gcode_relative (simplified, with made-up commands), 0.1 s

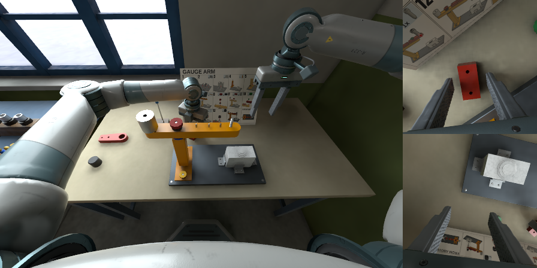R 530 -236 221, 0 0 -100, -9 100 0, 67. L 597 37 19, 0 0 -100, -47 -88 0, 58. Base. Head 0 50. Camera 133 -1 565, 64 0 -77, 0 -100 0

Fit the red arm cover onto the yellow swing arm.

G4 P0
